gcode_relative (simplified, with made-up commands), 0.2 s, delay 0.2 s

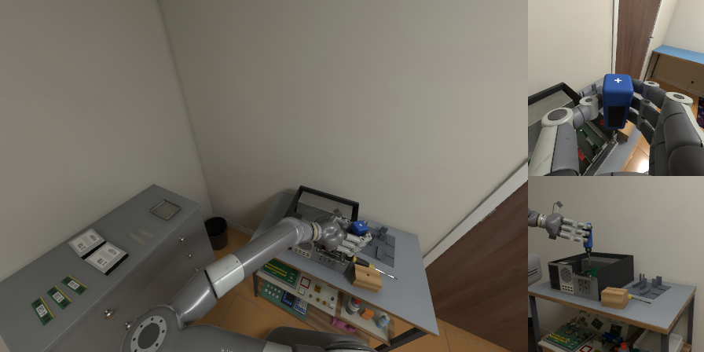R 458 -129 1134, 30 -91 -30, -95 -31 1, 35, tips 0 -30 175, 30 29 178, 0 29 178, -30 29 178. Base. Camera 26 167 1700, 79 9 -61, 11 -99 0

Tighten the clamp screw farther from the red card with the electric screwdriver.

G91 G1 X-0.6 Y-1.0 Z-11.8 A0.0 B0.0 C0.0 S20.2
